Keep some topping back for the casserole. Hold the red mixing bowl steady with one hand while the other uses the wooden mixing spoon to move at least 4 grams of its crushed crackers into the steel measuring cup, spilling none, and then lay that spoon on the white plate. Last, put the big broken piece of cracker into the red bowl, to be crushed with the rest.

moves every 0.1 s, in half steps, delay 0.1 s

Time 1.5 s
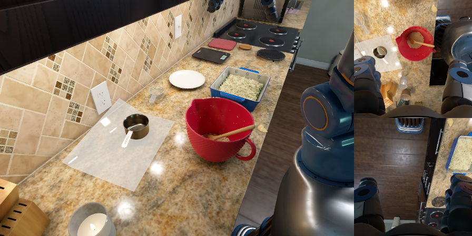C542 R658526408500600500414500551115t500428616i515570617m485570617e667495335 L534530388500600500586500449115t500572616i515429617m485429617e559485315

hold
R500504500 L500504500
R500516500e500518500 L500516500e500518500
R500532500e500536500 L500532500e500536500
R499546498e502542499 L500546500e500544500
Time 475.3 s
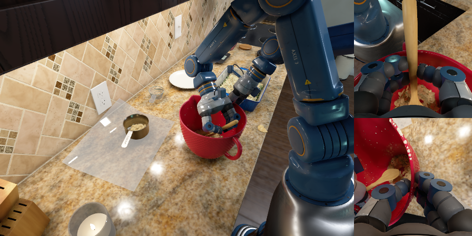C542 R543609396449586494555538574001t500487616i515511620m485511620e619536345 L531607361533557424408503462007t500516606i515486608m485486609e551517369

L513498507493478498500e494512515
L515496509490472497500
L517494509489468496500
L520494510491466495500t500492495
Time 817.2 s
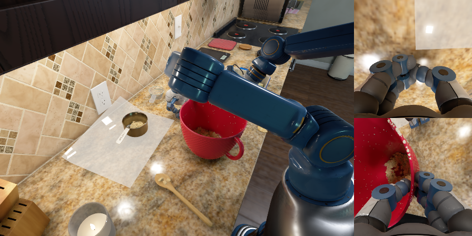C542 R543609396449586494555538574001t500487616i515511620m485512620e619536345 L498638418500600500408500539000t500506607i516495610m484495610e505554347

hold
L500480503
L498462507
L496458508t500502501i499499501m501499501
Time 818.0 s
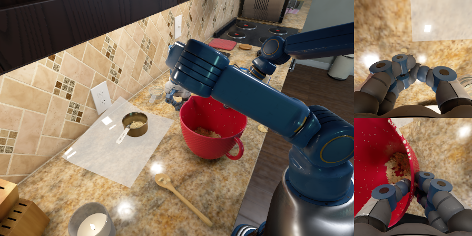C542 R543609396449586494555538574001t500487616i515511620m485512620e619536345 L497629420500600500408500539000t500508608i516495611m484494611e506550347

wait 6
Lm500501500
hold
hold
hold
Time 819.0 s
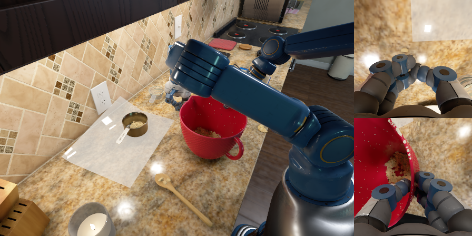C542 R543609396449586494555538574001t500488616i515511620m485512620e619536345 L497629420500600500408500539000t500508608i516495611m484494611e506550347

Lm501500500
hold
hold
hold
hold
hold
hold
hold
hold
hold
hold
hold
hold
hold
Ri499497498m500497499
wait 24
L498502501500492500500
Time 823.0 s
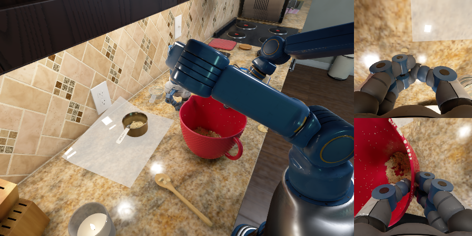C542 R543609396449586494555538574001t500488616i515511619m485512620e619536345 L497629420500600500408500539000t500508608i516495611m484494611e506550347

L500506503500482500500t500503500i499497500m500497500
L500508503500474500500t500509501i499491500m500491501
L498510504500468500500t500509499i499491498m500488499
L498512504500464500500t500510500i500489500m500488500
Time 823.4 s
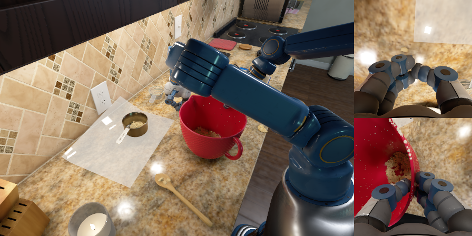C542 R543609396449586494555538574001t500488616i515511619m485512620e619536345 L497631420500600500404500528000t500510608i515492611m484492611e506550348

L498512504500464500500i500492499m500493499
L498512507500464500500
L496512505500464500500
L498512504502464499500
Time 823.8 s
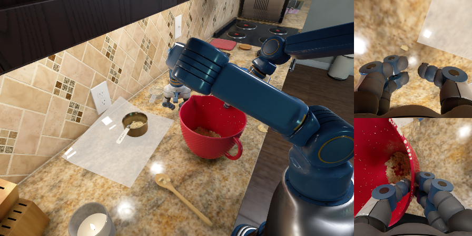C542 R543609396449586494555538574001t500488616i515511620m485512620e619536345 L496633421500600500400500500014t500519608i515483609m484482610e507551350

L500512503500464500500
L500510500500464500500
L502506499500464500500
L502504496500464500500
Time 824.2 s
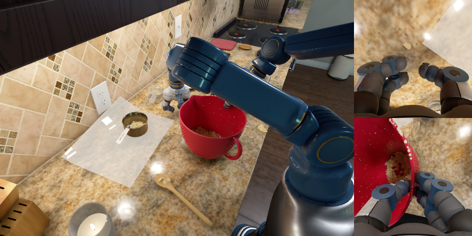C542 R543609396449586494555538574001t500488616i515511620m485512620e619536345 L496636422500600500404500473016t500520608i515482609m484482610e507551352

L504504495500464500500
Rt500506496i500497499 L502506493500462500500
L501506494500464500500
L502504496500464500500
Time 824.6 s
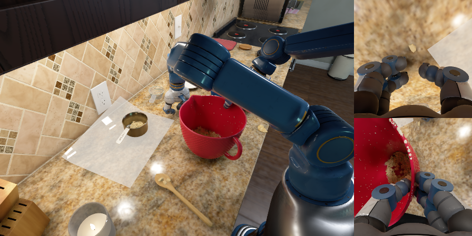C542 R543609396449586494555538574001t500488616i515511620m485512620e619536345 L496637421500600500415500447016t500520608i515482609m484482610e508549352

L502504496500464500500
L504502492500464500500
L504502489500464500500
L505502486500464500500
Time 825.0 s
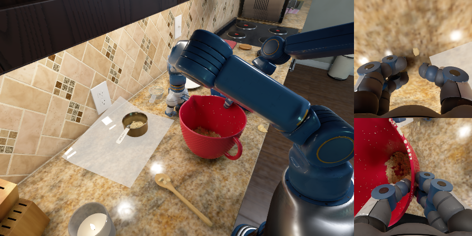C542 R543609396449586494555538574001t500488616i515511620m485512620e619536345 L497638420500600500433500425016t500520608i515482609m484482610e509548353

L505502486500468500500
L505500491500476500500
L502500493500484500500
L502500496500492500500
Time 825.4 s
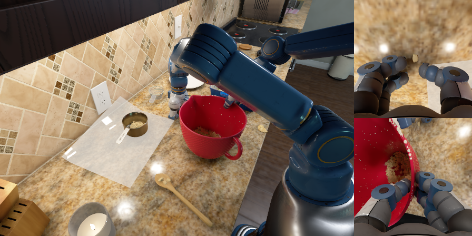C542 R543609396449586494555538574001t500488616i515511620m485512620e619536345 L498639417500600500453500412016t500520608i515482609m484482610e510545352

hold
hold
hold
L500506497500504500500
L502512496500506500500
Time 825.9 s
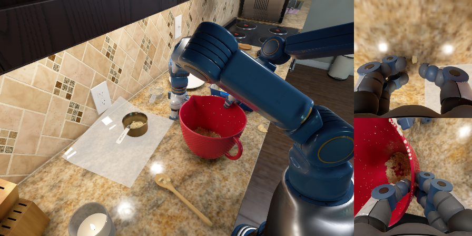C542 R543609396449586494555538574001t500488616i515511620m485512620e619536345 L498639417500600500456500410016t500520608i515482609m484482610e511544352

L500510497500506500500
L500506500
hold
hold
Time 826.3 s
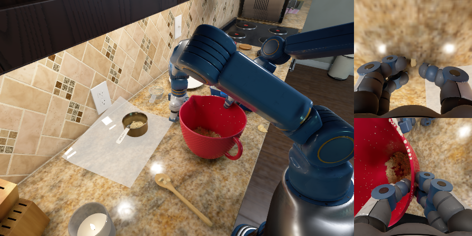C542 R543609396449586494555538574001t500488616i515511620m485512620e619536345 L498641416500600500453500412016t500520608i515482609m484482610e510545352

Lt500497500i500502500m500503500
L500502500t500495500i500505500m500506499
L502502499t500495500m500506500
Lt500495500i500505501m500507502
Lt500495500i500506503m500506502
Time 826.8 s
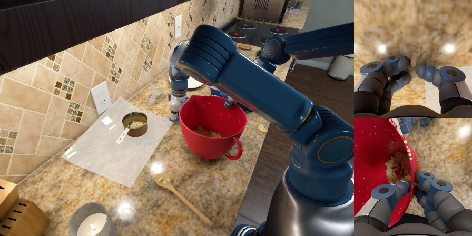C542 R543609396449586494555538574001t500488616i515511620m485512620e619536345 L498641416500600500453500412008t500516608i515485609m484486610e510545352

Lt500495500i500506502m500507500
Lt500495500i500507500
Lt500498500i500502499m501500500
Lt500499499i500502500m500501500
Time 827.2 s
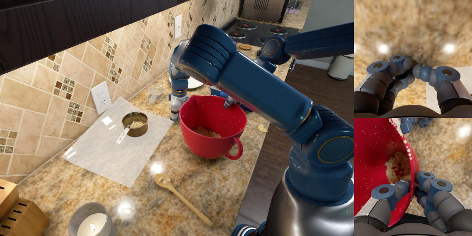C542 R543609396449586494555538574001t500488616i515511620m485512620e619536345 L498641416500600500453500412000t500511608i515492611m484493611e510545352

Lt500498498i500502499m500502499
hold
hold
hold
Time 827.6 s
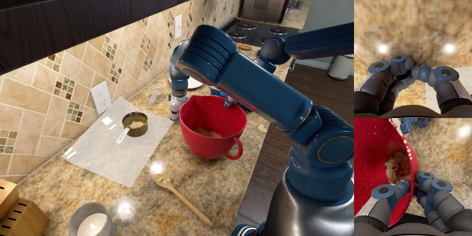C542 R543609396449586494555538574001t500488616i515511620m485512620e619536345 L498641416500600500453500412000t500509606i515493610m485494610e510546352

Lt500499500i500501500
hold
hold
Lt500499500m500501500
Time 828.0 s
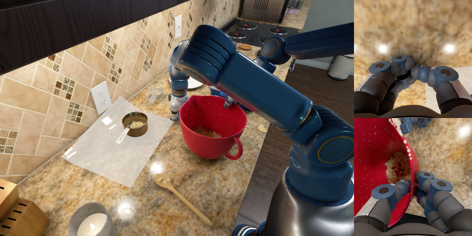C542 R543609396449586494555538574001t500488616i515511620m485512620e619536345 L498641416500600500453500412000t500508606i515494610m484494610e510546352

Lt500498499i500502499m500502499
hold
Rt500505497i501497498m500496498 Lt500498499
Lt500498499i500502499m500502499
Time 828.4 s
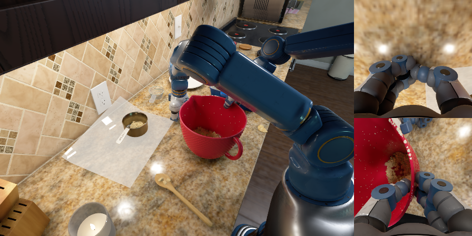C542 R543609396449586494555538574001t500488616i515511620m485512620e619536345 L498641416500600500453500412000t500508606i515495610m484495610e510546352

hold
Lt500498499
Lt500498499m500502498
Lm500503498
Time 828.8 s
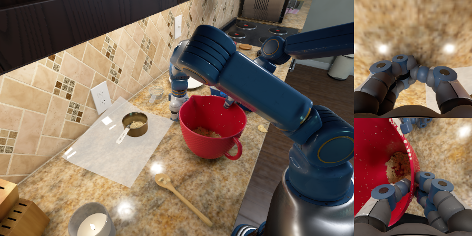C542 R543609396449586494555538574001t500487616i515511619m485511620e619536345 L498641416500600500453500412000t500507606i516496610m484495610e510546352

Lt500498499
L500498500i499502499
L500494500t500498499
L500490500
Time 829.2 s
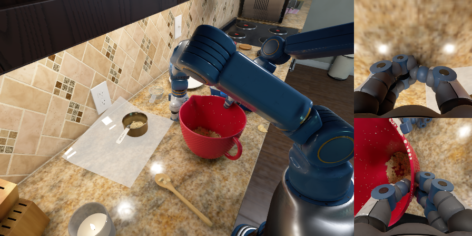C542 R543609396449586494555538574001t500487616i515511619m485511620e619536345 L498641416500600500453500412000t500507606i516496610m484495610e510546352

L500486500
L500486500t500497499
L500492500
hold
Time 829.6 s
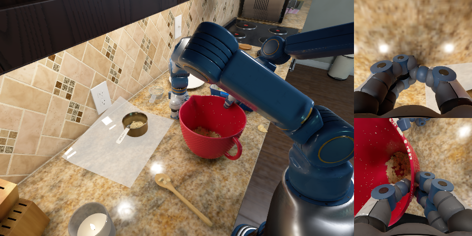C542 R543609396449586494555538574001t500487616i515511619m485511620e619536345 L498638416500600500453500412000t500506607i516496610m484495610e510544351

Li499502498
Lm501504497
hold
L500498500
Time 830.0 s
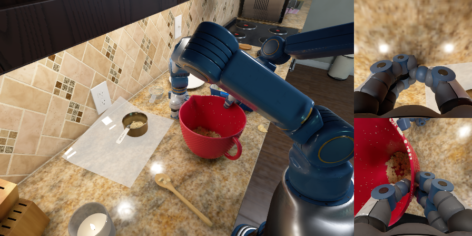C542 R543609396449586494555538574001t500487616i515511619m485511620e619536345 L498638416500600500453500412000t500506607i517497609m484495610e511544351

hold
hold
hold
hold
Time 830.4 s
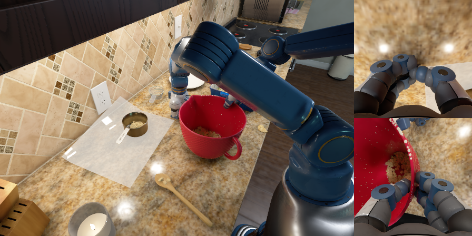C542 R543609396449586494555538574001t500487616i515511619m485511620e619536345 L498638416500600500453500412000t500506607i517497609m484495610e511544351

hold
Lt500502501i498497502m501499501
hold
Lt500502501
hold
Li499500500m500500499
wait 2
Lm501501500
hold
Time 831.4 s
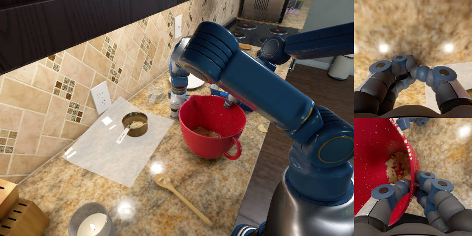C542 R543609396449586494555538574001t500487616i515511619m485511620e619536345 L498638416500600500453500412000t500508608i516494610m484494611e511544351

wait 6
L488498507
L477496516
L475496517
L481496515
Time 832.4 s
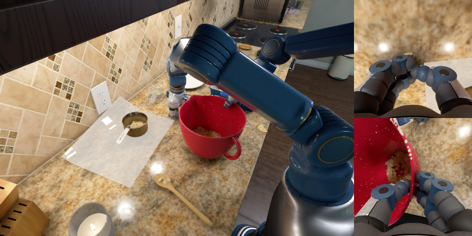C542 R543609396449586494555538574001t500487616i515511619m485511620e619536345 L496638418500600500453500412000t500508608i516494610m484494611e510546352

L491498507
L497498502
hold
hold
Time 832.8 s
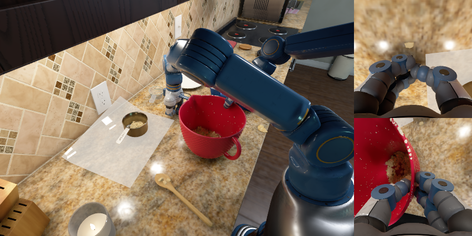C542 R543609396449586494555538574001t500487616i515511619m485511620e619536345 L493637420500600500453500412000t500508608i516494610m484494611e509547353

hold
hold
hold
Ri500497499
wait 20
L501500502500508500500t500501500i499499500m500499499
L503500500500516500500t500506500i499494500m500494499
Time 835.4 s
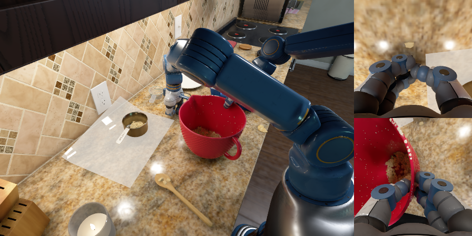C542 R543609396449586494555538574001t500487616i515511620m485511620e619536345 L493637420500600500453500412000t500508608i516494610m484494611e509547353

L504500502500524500500t500508499i499489500m500490500
L506502501500532500500t500512500i500487501m501490498e500500500
L507502502500536500500i500490500m501490499
L510502503500536500500
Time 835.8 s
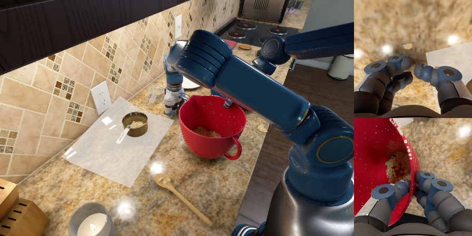C542 R543609396449586494555538574001t500487616i515511620m485511620e619536345 L494638420500600500438500422005t500515607i515487610m484488610e509548353

L508502501500536500500i500497499
L506502501500536500500m500498501
L507502502500536500500
L507500502500536500500
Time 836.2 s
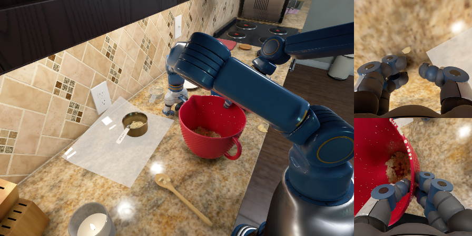C542 R543609396449586494555538574001t500487616i515511620m485511620e619536345 L495638421500600500419500442017t500521608i515481610m485481609e508549352

L506500501500536500500
L507502499500536500500
L509502498500536500500
L508502497500536500500
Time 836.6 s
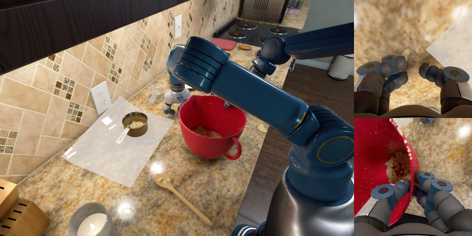C542 R543609396449586494555538574001t500487616i515511620m485511620e619536345 L497638421500600500406500467017t500521608i515481609m485481610e507551352

L508500497500536500500
L509500495500536500500
L509502495500536500500
L509502495500536500500
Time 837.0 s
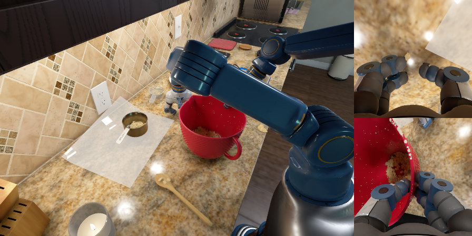C542 R543609396449586494555538574001t500487616i515511620m485511620e619536345 L498639420500600500400500494017t500521608i515481609m485481610e506552350

L508500494500536500500
L508500494500534500500
L509500495500534500500
L508500497500532500500
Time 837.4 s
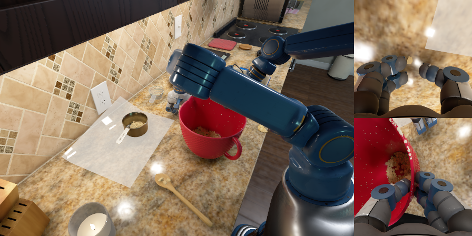C542 R543609396449586494555538574001t500487616i515511620m485511620e619536345 L500639419500600500402500521017t500521608i515481609m485481610e505553348

L505502496500524500500
L505502496500516500500
L503500498500508500500
hold
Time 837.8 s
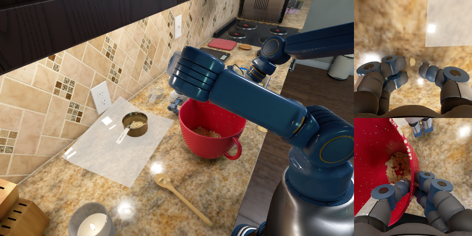C542 R543609396449586494555538574001t500487616i515511620m485511620e619536345 L502639418500600500408500540017t500521608i515481609m485481610e505554347

hold
L501502502
L502506503
L501506502
L500506500
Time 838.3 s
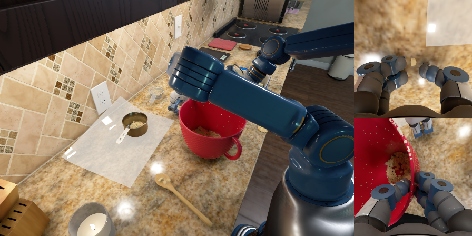C542 R543609396449586494555538574001t500487616i515511620m485511620e619536345 L502640418500600500409500540017t500521608i515481609m485481610e505554348

hold
hold
hold
Lt500495500i500505500m500505500
hold
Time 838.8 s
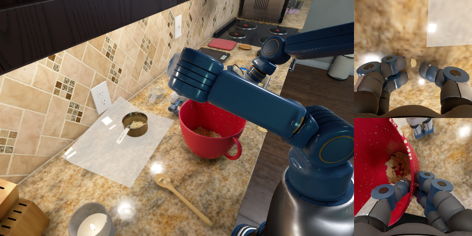C542 R543609396449586494555538574001t500487616i515511620m485511620e619536345 L502641418500600500409500540017t500521608i515481609m485481610e504555348

Lt500495500i500505500m500506500
Lt500495500i500506502m500507502
Lt500495500i500506502m500507502
Lt500495500i500507501m500507500
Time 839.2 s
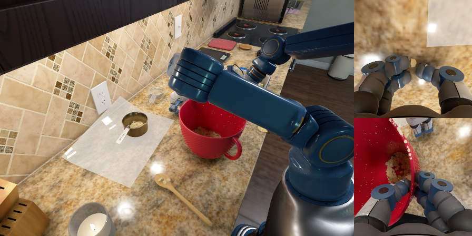C542 R543609396449586494555538574001t500487616i515511620m485511620e619536345 L502641418500600500409500540006t500515608i515487611m485487611e504555348

Lt500495500i500507499m500506499
Lt500499499i500502499m500501500
Lt500498498i500502499m500502499
Lt500497498i500502499m500502499
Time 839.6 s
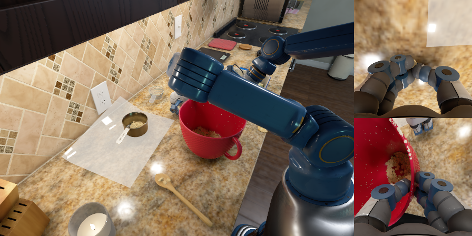C542 R543609396449586494555538574001t500487616i515511620m485511620e619536345 L502641418500600500409500540000t500511608i515492611m485492611e504555348

hold
L500500500i500502499
Lm500502499
Li500502499
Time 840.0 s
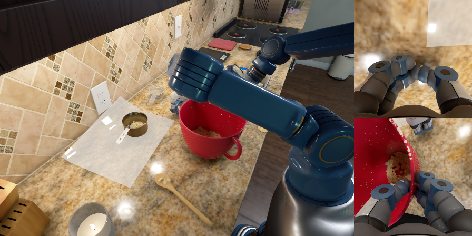C542 R543609396449586494555538574001t500487616i515511620m485511620e619536345 L502641418500600500408500540000t500508606i515494610m485494611e504555348

Lt500499500
hold
Lt500498500
Lt500498499
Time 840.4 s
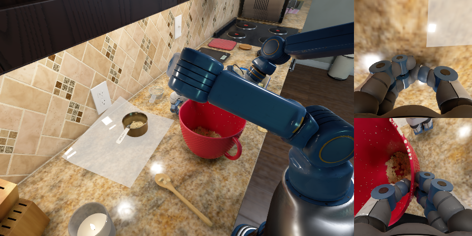C542 R543609396449586494555538574001t500487616i515511620m485511620e619536345 L502641418500600500409500540000t500508607i516495610m485494611e504555348

Lm500502498
Li500501499
hold
hold
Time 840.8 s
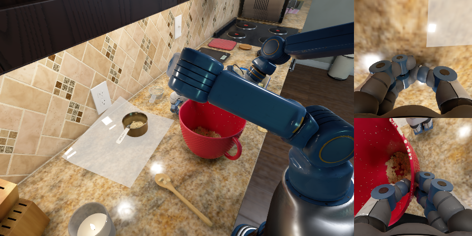C542 R543609396449586494555538574001t500487616i515511620m485511620e619536345 L502641418500600500409500540000t500507606i516495610m485494610e504555348

Lm500502499
hold
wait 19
Ri499496499m500497499
Lt500498499i499502499m500503498
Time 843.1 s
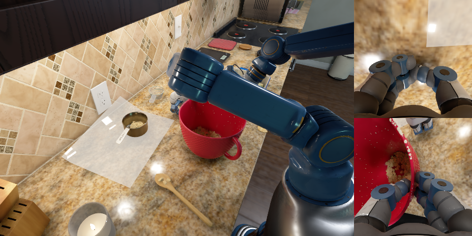C542 R543609396449586494555538574001t500487616i515511620m485511620e619536345 L502641418500600500409500540000t500507606i516495609m485494610e504555348

hold
hold
Lt500497499i499502499m500503498
hold
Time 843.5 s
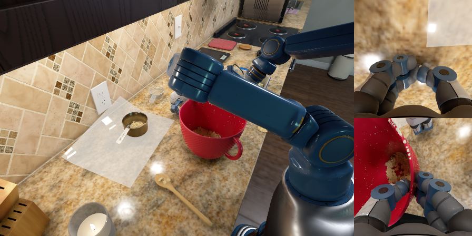C542 R543609396449586494555538574001t500487616i515510620m485511620e619536345 L502641418500600500409500540000t500507606i516496609m485495610e504555348

Lt500497498m500504497
hold
Li499502498
hold
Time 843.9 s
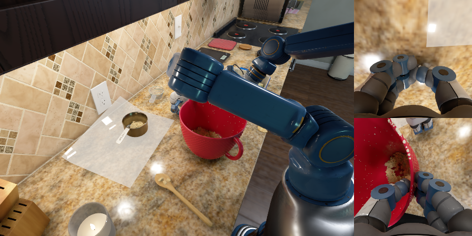C542 R543609396449586494555538574001t500487616i515510620m485511620e619536345 L502641418500600500409500540000t500506606i516496609m485495610e504555348

hold
Li499502499
L500496500
L500492500
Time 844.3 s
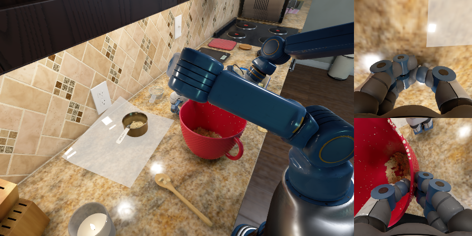C542 R543609396449586494555538574001t500487616i515510620m485511620e619536345 L502641418500600500409500540000t500506606i516497609m484495610e504555348

L502490503
L505488509
L508488517
L510488523
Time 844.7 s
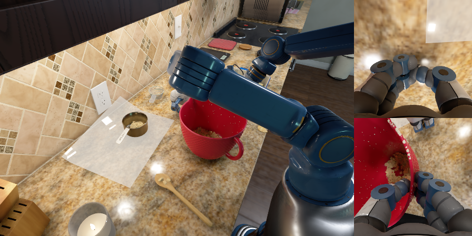C542 R543609396449586494555538574001t500487616i515510620m485511620e619536345 L502639420500600500408500540000t500506606i517497609m484495610e505554348

hold
L502498503
hold
hold
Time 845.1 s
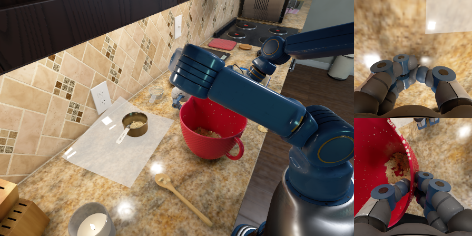C542 R543609396449586494555538574001t500487616i515510620m485511620e619536345 L504637422500600500409500540000t500506606i517497609m484495610e505554351

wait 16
Ri500497498
hold
hold
hold
hold
hold
hold
hold
hold
hold
hold
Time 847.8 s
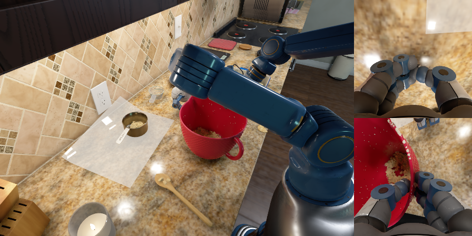C542 R543609396449586494555538574001t500487616i515510620m485511620e619536345 L504637422500600500409500540000t500506606i517497609m484495610e505554350

hold
hold
hold
hold
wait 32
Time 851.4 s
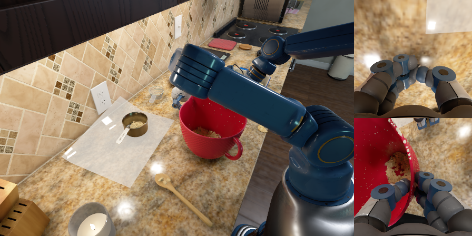C542 R543609396449586494555538574001t500487616i515510620m485511620e619536345 L504637422500600500409500540000t500506606i517497609m484495610e505554350

hold
hold
hold
hold
hold
hold
hold
hold
hold
hold
hold
hold
hold
hold
hold
hold
Ri501497499m499497499
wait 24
Ri500497498m500498499
hold
hold
hold
hold
